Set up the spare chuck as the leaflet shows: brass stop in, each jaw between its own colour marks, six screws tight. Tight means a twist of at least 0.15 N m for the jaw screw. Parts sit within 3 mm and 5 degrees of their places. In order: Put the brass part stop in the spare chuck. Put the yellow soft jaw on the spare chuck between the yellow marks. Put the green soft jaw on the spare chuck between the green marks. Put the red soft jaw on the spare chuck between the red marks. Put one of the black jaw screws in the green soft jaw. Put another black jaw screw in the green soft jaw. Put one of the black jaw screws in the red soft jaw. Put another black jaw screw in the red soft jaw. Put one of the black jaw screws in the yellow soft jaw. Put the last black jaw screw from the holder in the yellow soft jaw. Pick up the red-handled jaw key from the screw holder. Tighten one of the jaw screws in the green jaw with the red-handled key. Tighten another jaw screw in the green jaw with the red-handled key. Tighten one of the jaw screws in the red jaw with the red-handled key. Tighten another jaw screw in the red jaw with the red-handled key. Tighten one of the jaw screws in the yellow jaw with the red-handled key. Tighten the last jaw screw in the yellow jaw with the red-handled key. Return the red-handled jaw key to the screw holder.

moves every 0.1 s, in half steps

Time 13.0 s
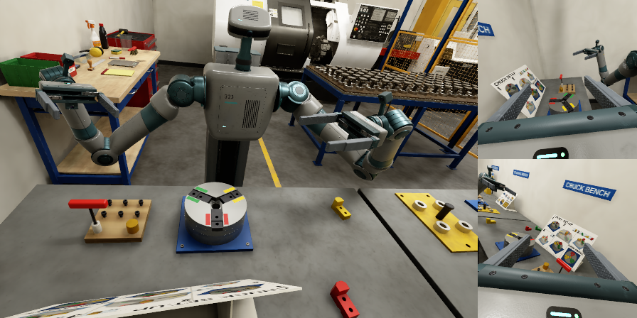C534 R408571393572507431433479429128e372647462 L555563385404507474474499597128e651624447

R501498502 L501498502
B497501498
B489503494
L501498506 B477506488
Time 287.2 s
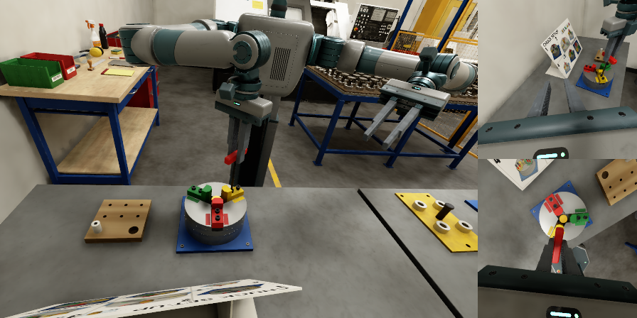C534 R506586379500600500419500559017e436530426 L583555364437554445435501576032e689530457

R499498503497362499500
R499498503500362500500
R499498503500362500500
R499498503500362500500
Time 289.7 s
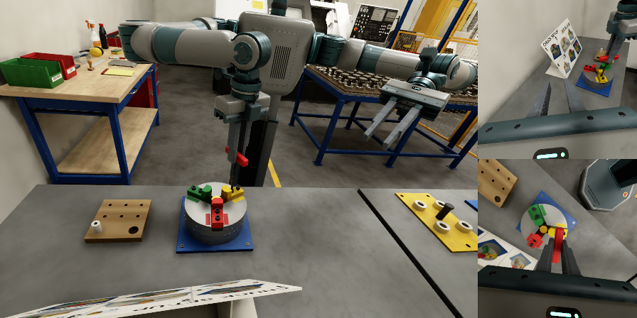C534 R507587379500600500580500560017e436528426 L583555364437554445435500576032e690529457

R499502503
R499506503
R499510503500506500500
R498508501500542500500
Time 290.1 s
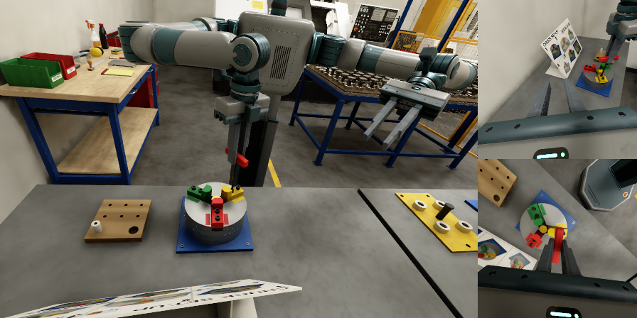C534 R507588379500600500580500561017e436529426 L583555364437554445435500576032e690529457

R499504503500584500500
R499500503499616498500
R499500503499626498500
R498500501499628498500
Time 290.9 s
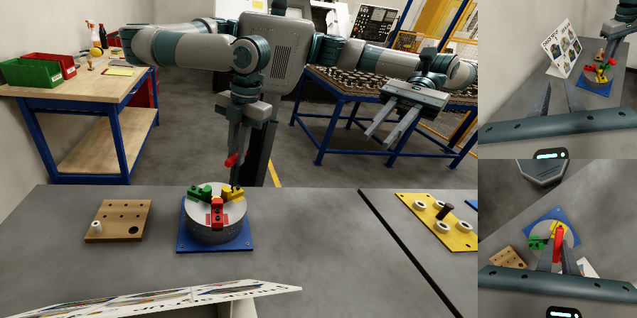C534 R507588379500600500582500443017e436530426 L583555364437554445435500576032e690529457

R498500501499630498500
R499500503499630498500
R499500503498630501500
R498500501500630500500
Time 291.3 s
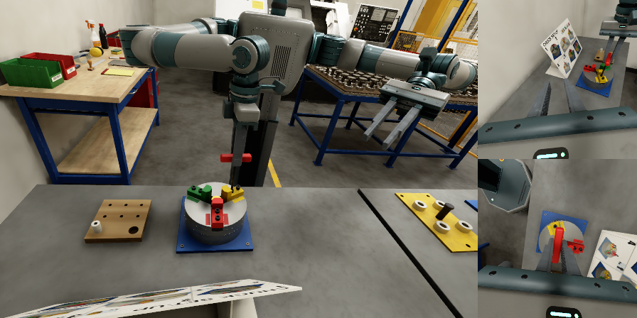C534 R507588379500600500509500400017e436531426 L583555364437554445435500576032e689529457

R498500501499630498500
R498500501499630498500
R499500503497630499500
R499500503500630500500
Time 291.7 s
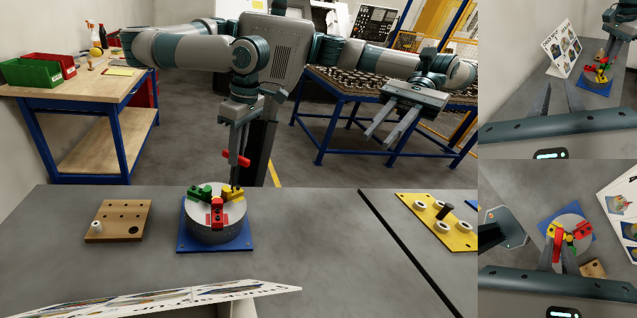C534 R507588379500600500437500423017e436532426 L583555364437554445435500576032e689529457

R498500501500630500500
R498500501499630498500
R497500503499630498500
R497500503497630499500
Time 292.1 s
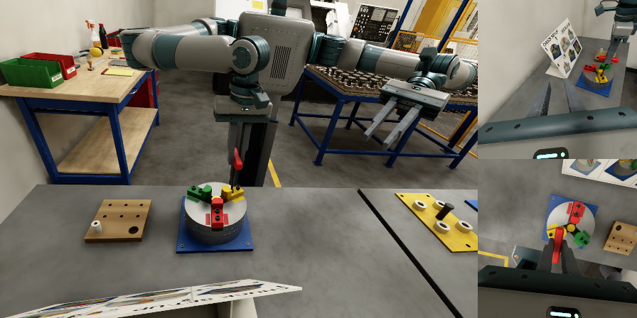C534 R507588379500600500402500480017e436533426 L583555364437554445435500576032e689529457

R497500503499630498500
R499500503500630500500
R499500503500630500500
R499500503500630500500
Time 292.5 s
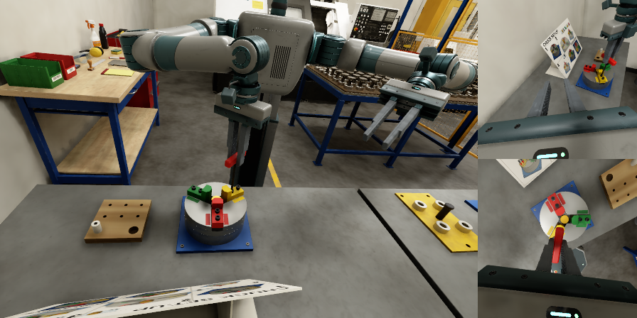C534 R507588379500600500421500562017e436534426 L583555364437554445435500576032e690529457

R499500503499630498500
R499500503499630498500e502502499
R499500503499622498500
R498500501500586500500
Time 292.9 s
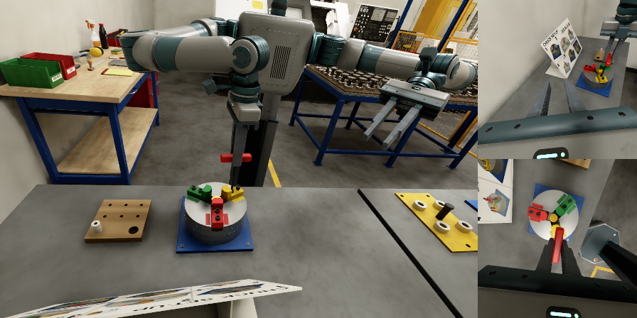C534 R507588379500600499486501599017e436534426 L583555364437554445435500576032e690529457

R498500501500546500500
hold
hold
hold
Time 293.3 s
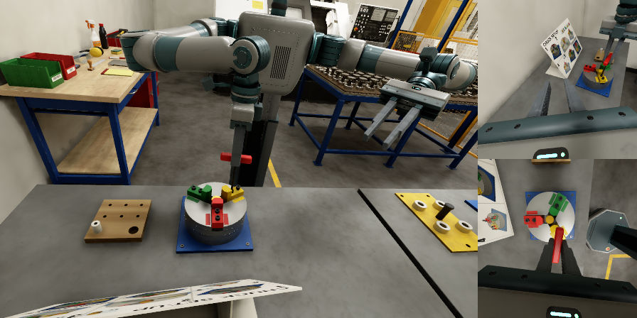C534 R507588379500600500505500600017e436534426 L583555364437554445435500576032e690529457

R499500503499488498500
R499496503499474498500
R499484503500462500500
R499470503500454500500
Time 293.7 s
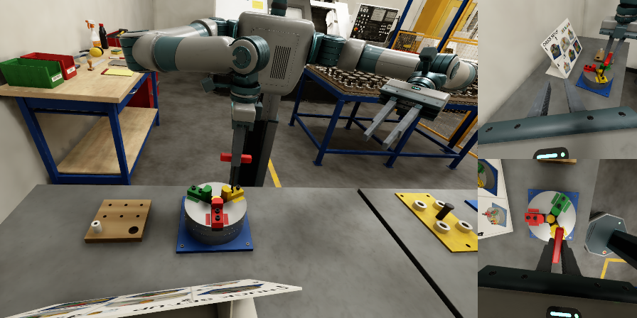C534 R507588379500600500494500600017e436534426 L582555364437554445435500576032e689529457

R500468504500430500500
R500478504500404500500
R501488506500384500500
R500492504498376501500
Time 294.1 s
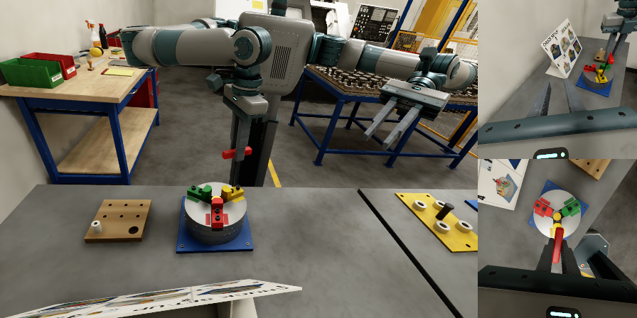C534 R507584380500600500454500589017e437531426 L583555364437554445435500576032e690529457

R500494504498374501500
R503494505498374501500
R503494505500374500500
R503494505500374500500
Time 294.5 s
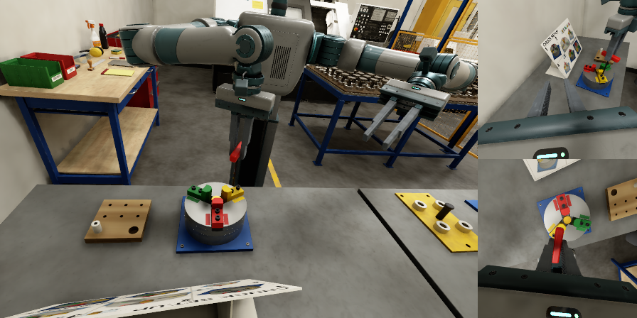C534 R508583380500600499403500525017e437530426 L583555364437554445435500576032e690529457

R503496505500374500500
R503496505500374500500
R503496507500374500500
R503496507500374500500
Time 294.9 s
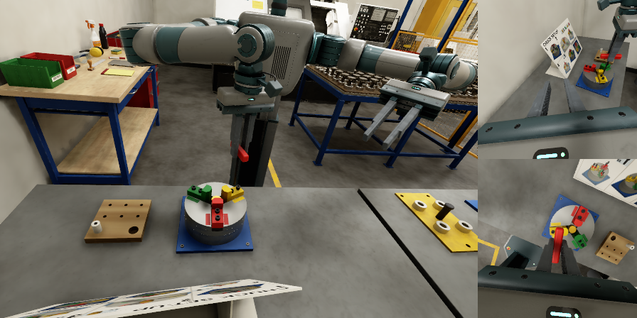C534 R508583380500600500412500452017e437530426 L583555364437554445435500576032e690529457

R502496508500374500500
R501496506500374500500
R503498505500374500500
R503498505500374500500
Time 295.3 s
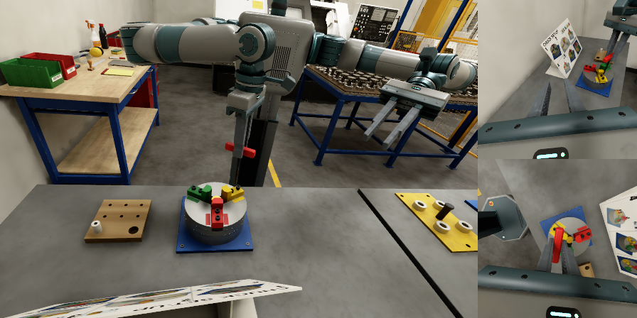C534 R509583381500600500469500405017e437529426 L583555364437554445435500576032e690529457

R503498505500372500500
R503496505500372500500
R503496507498374501500
R503498507498374501500
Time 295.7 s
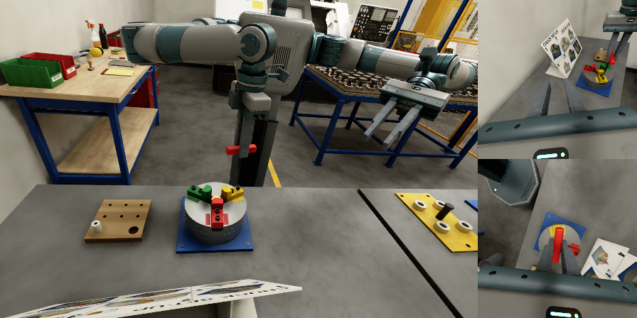C534 R510583382500600500543500410017e438529426 L583555364437554445435500576032e690529457

R503498507498374501500
R503498505500374500500
R503498505500374500500
R503500505500374500500
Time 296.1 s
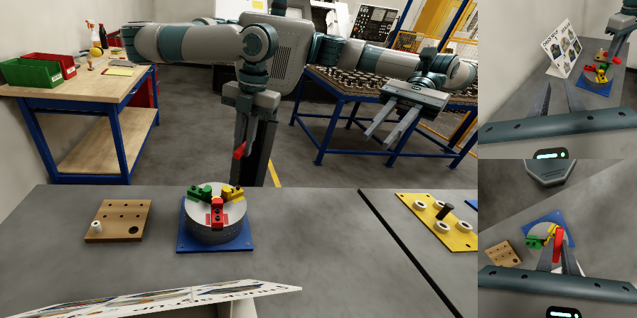C534 R511583382500600499593499464017e438529425 L583555364437554445435500576032e690529457

R501502506500374500500
R501502506498376501500
R500506504498390501500
R500510504498408501500
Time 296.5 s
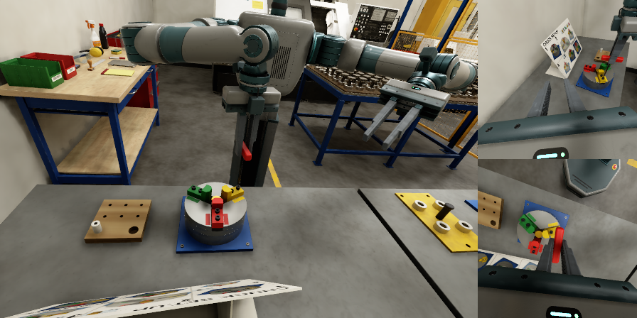C534 R511583383501600499594500535017e438529425 L583555364437554445435500576032e690529457

R500510504501442502500
hold
R499502503500492500500
hold
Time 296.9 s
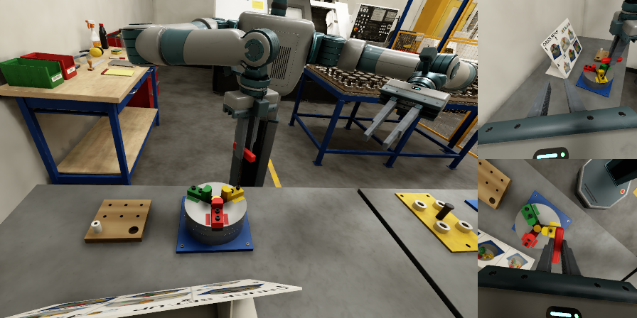C534 R512585383500600500582500558017e438530425 L583555364437554445435500576032e689529457

hold
hold
R497500503
R497502503
R497508503
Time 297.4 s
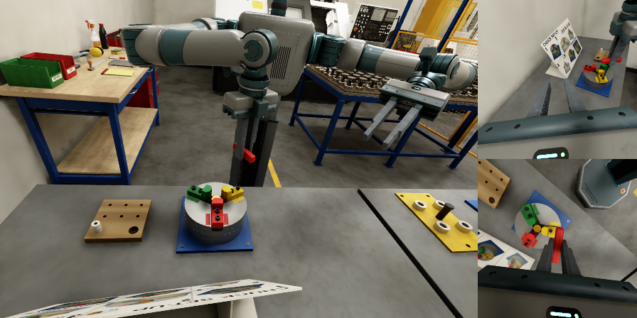C534 R512586383500600499582500558017e438530425 L583555364437554445435500576032e689529457

R499512503
hold
hold
hold
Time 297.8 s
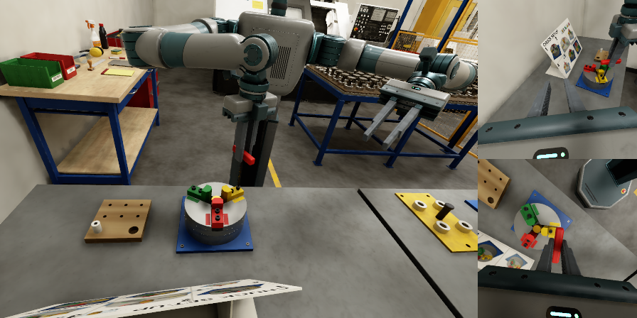C534 R512587383500600500582500558017e438531425 L583555364437554445435500576032e689529457

hold
hold
hold
R498498501
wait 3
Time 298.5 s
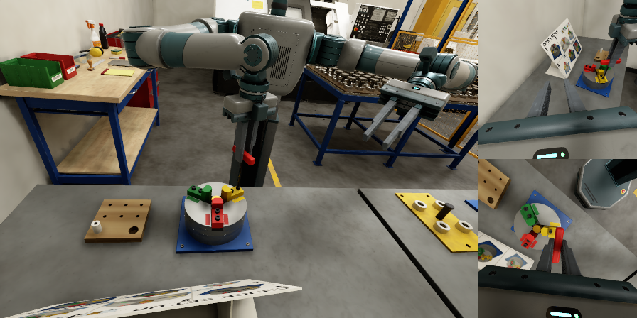C534 R512587383500600500582500558017e438531425 L583555364437554445435500576032e690529457

R499498503499544498500
R499498503499590498500
R499498503499624498500
R500498500499632498500
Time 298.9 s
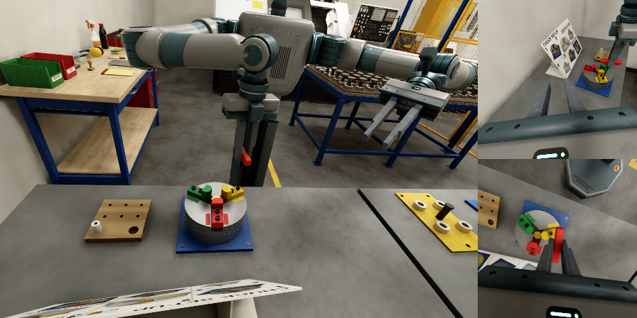C534 R512587383500600500595500530017e438531425 L583555364437554445435500576032e690529457

R500498500499634498500
R500498500499634498500
R498498501499636498500
R498498501499636498500
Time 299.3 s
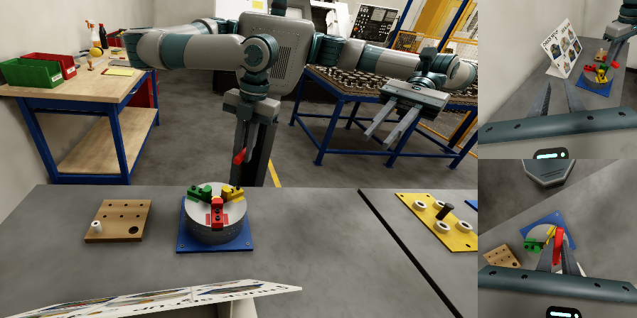C534 R512587383500600500583500444017e439532425 L583555364437554445435500576032e689529457

R498498501499636498500
R499498503499636498500
R499498503497634499500
R499498503498634501500
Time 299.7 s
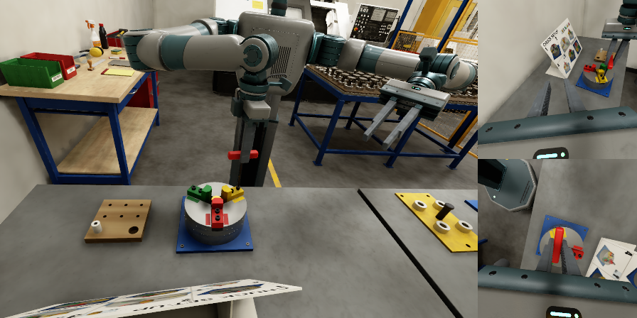C534 R512587383500600500526500403017e439533425 L583555364437554445435500576032e689529457

R498498501499634498500
R498498501499636498500
R498498501499636498500
R499498503500636500500
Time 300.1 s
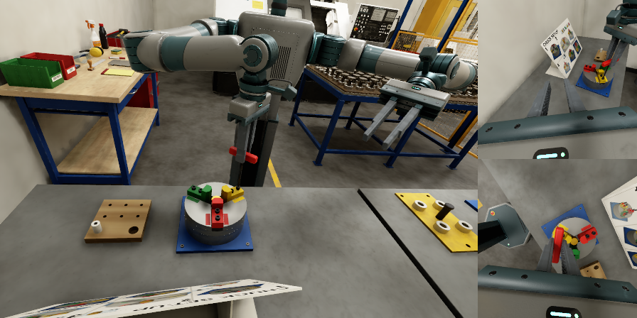C534 R512588383500600500440500420017e439534425 L583555364437554445435500576032e690529457

R499498503500636500500
R499498503498636501500
R499498503497634499500
R499498503497634499500e498496501
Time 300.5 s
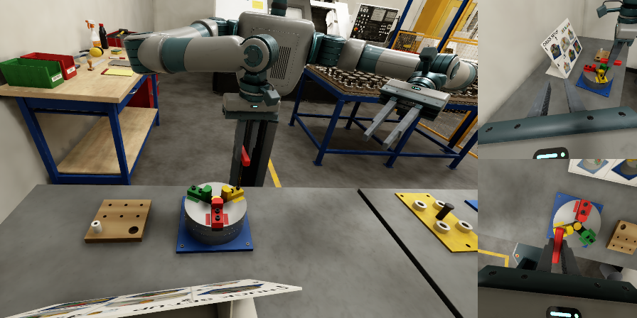C534 R512588383500600500401500488017e439535425 L583555364437554445435500576032e689529457

R498498501499636498500e499472498
R498498501499636498500
R498498501499636498500
R499498503500634500500
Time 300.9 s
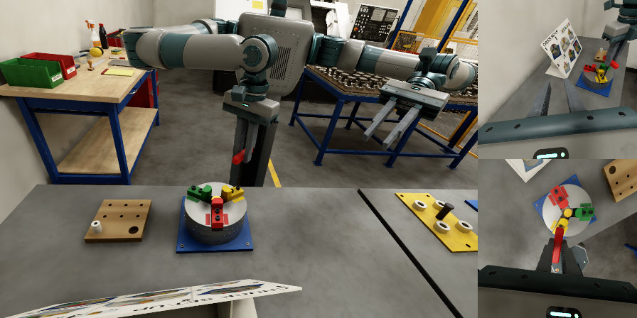C534 R512588383500600500423500564017e438532425 L583555364437554445435500576032e689529457

R499498503500636500500
R499496503499628498500
R497490503499590498500
R497482503499540498500
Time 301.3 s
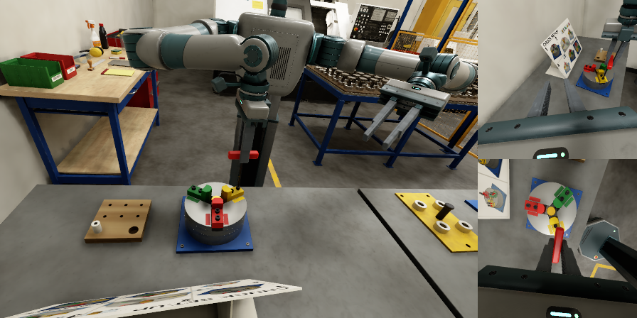C534 R511588383500600500486500599017e438532425 L583555364437554445435500576032e689529457

R499480503499470498500
R499486503498414501500
R497496503498378501500
R496498502498366501500
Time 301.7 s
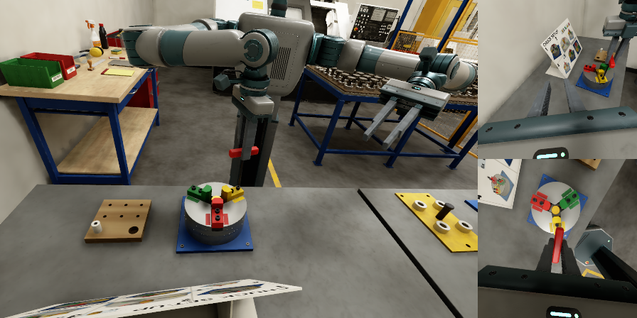C534 R512585383500600500452500588017e438531425 L583555364437554445435500576032e690529457

R498498501500364500500
R499498503500362500500
R499498503500362500500
R499498503498362501500
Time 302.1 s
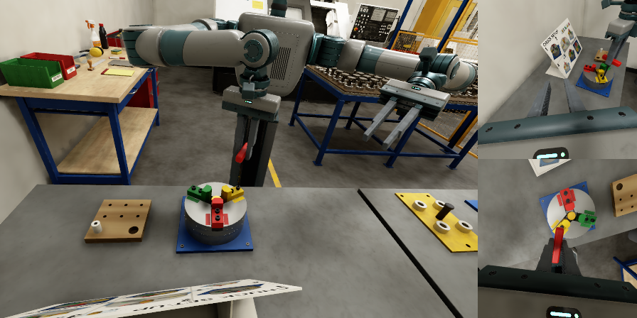C534 R512585383500600500403500525017e439530425 L583555364437554445435500576032e689529457

R499498503498362501500
R497498503500362500500
R497498503500362500500
R497498503500362500500
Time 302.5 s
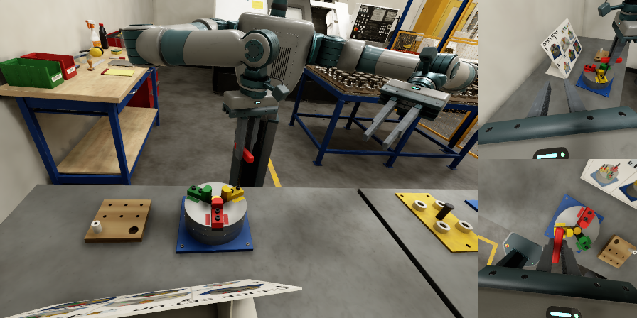C534 R512585383500600500411500455017e439530425 L583555364437554445435500576032e689529457

R499498503500362500500
R499498503500362500500
R499498503500362500500
R497498503500362500500
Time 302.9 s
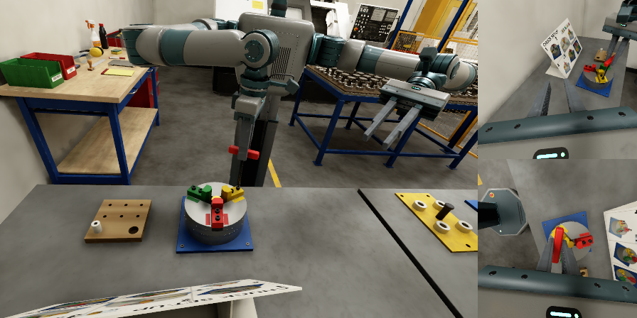C534 R512585383500600500472500404017e439530425 L583555364437554445435500576032e689529457

R497498503500362500500
R497498503500362500500
R499498503500364500500
R499498503500364500500
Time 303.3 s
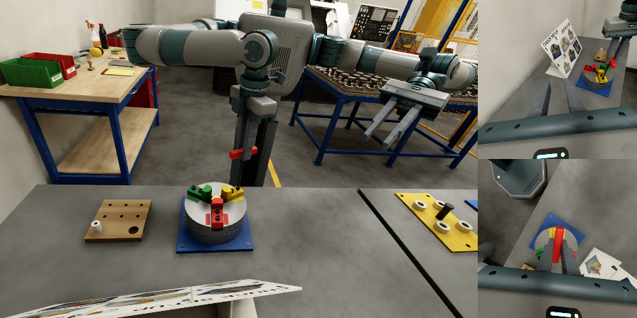C534 R512585383500600500560500420017e439530425 L583555364437554445435500576032e689529457

R499498503500362500500
R497498503500362500500
R497498503500362500500
R497498503500362500500
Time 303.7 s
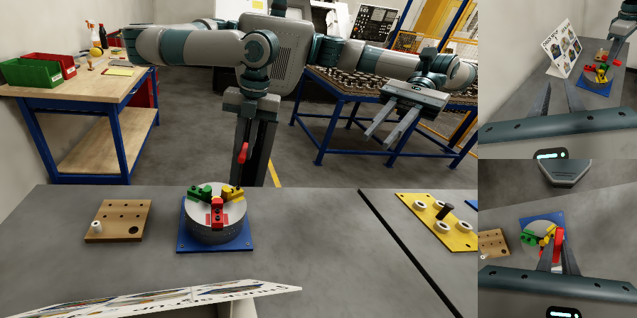C534 R512585383500600500599500490017e439530425 L583555364437554445435500576032e689529457

R497498503500362500500
R497498503500370500500e504492498
R499498503498408501500
R498498501498452501500
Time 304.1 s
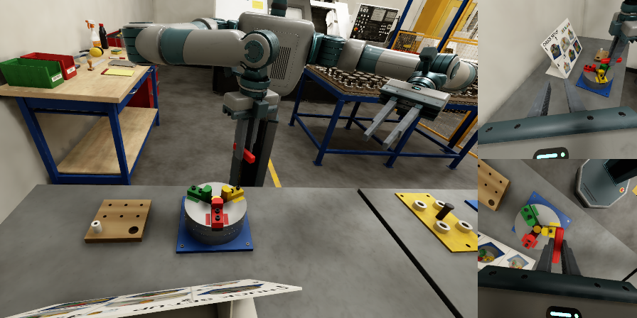C534 R512586383500600500583500556017e439529425 L583555364437554445435500576032e689529457

hold
R496498502499496498500
hold
R497498503
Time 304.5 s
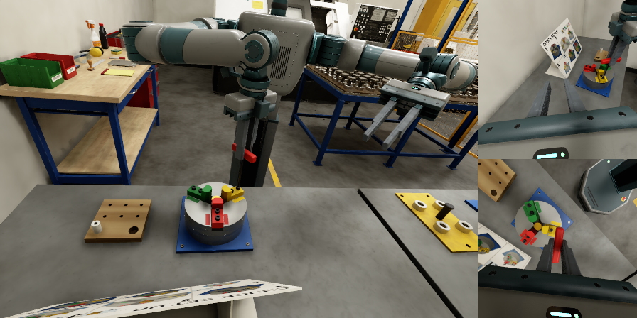C534 R512586383500600500575500566017e438529425 L583555364437554445435500576032e690529457

hold
hold
R500502504
R500508504
R497512503500508500500
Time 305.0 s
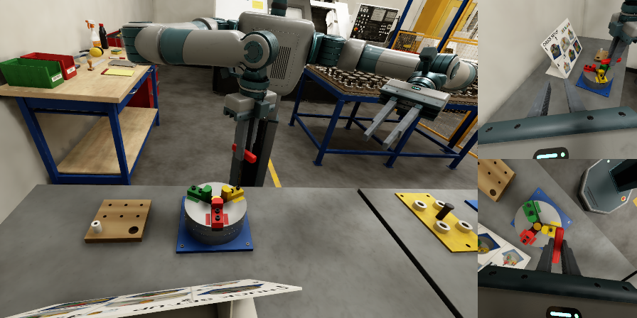C534 R512586383500600500575500566017e438529425 L583555364437554445435500576032e690529457

R497508503500546500500
R496506502502590499500
R496506502502622499500
R496506502502634499500
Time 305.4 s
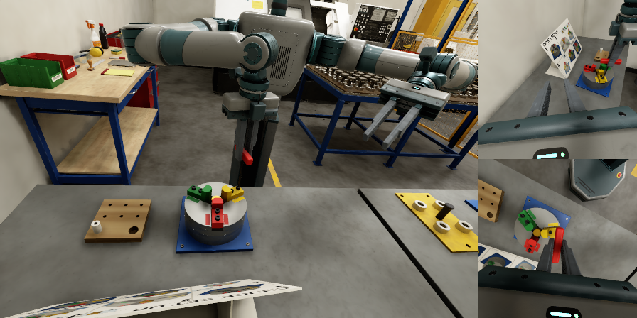C534 R512587383501600500595499530017e438530425 L583555365437554445435501576032e689529457

R497506503501638502500
R499506503501640502500
R497506503500640500500
R497506503502640499500
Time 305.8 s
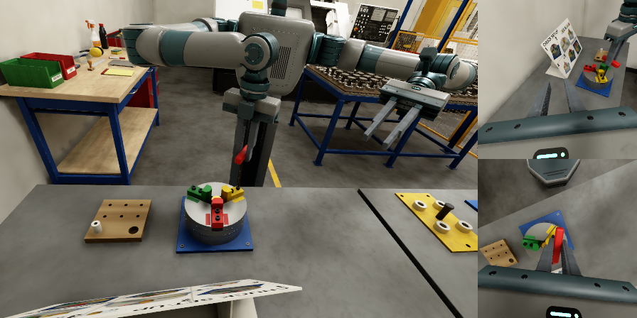C534 R512587383500600500587500451017e439530425 L583555364437554445435500576032e689529457

R497506503502640499500
R497506503502640499500
R500506504500638500500
R500506504500638500500
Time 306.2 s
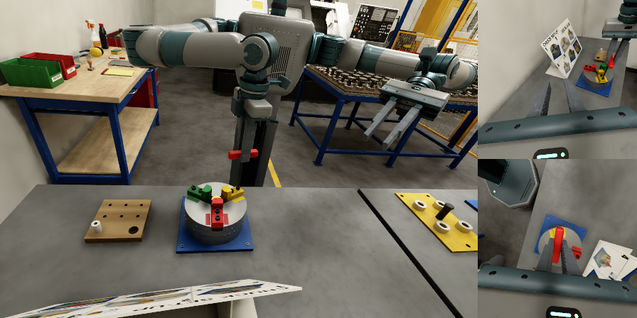C534 R512587383500600500533500405017e439531425 L583555364437554445435500576032e689529457

R500506504500638500500
R499506503501640497500
R499506503501640497500
R499506503499640498500
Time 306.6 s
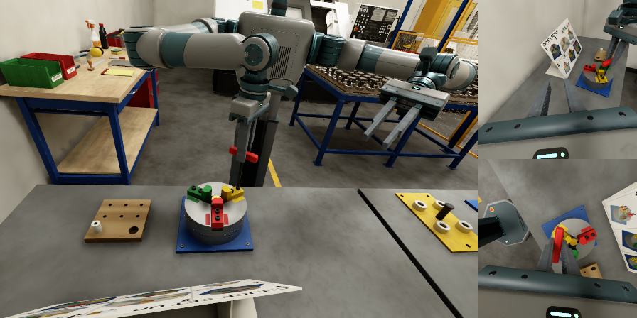C534 R512587383500600500444500417017e439532425 L583555364437554445435500576032e689529457

R497502503500638500500
R497500503500638500500
R497500503500638500500
R497500503500638500500
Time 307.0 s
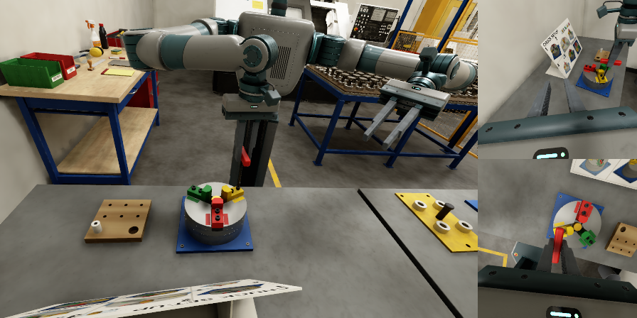C534 R512588383500600500401500485017e439533425 L583555364437554445435500576032e689529457

R497500503500638500500
R497500503500638500500
R497500503500638500500
R499500503500638500500
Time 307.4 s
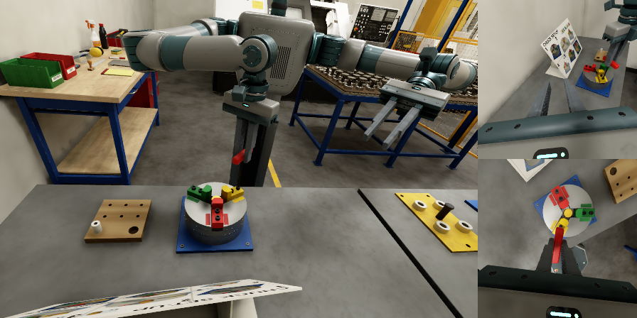C534 R511588383500600500422500562017e438534425 L583555364437554445435500576032e690529457

R499500503500638500500
R499498503502630499500
R499490503502592499500
R499482503500542500500
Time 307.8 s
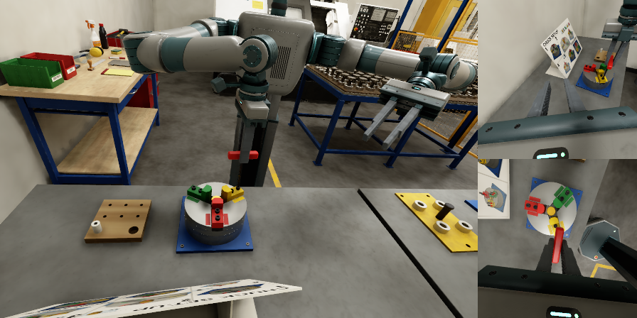C534 R511588383500600500486500599017e439535425 L583555364437554445435500576032e689529457

R499480503500470500500
R499484503500414500500
R498494505500378500500
R497498503500366500500
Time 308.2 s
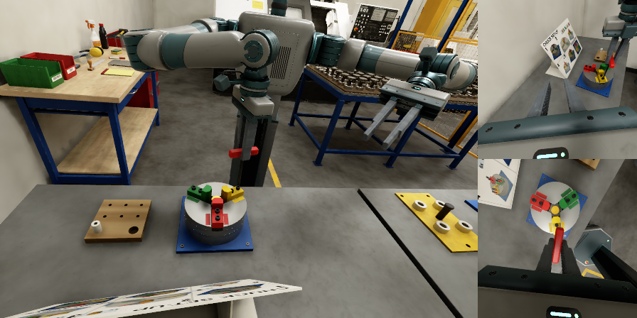C534 R512585383500600500453500588017e439533425 L583555365437554445435501576032e690529457

R498498501499364498500
R498498501499362498500
R499498503499362498500
R497498503497362499500
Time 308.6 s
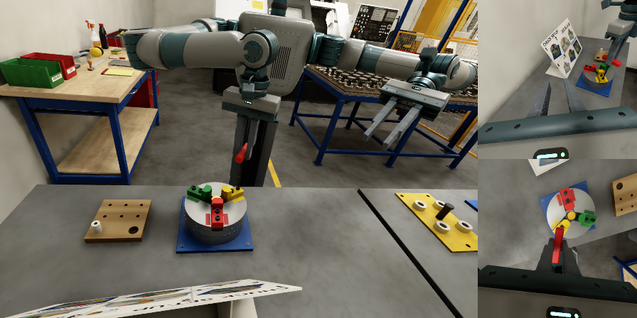C534 R512586383500600500403500526017e439532425 L583555364437554445435500576032e689529457

R497498503497362499500
R497498503500362500500
R499498503500362500500
R499498503500362500500
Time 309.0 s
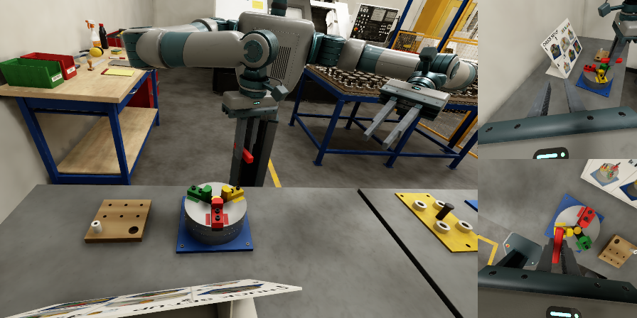C534 R511586383500600500416500446017e439532425 L583555364437554445435500576032e690529457

R499498503499362498500
R499498503500362500500
R497498503500362500500
R497498503500362500500
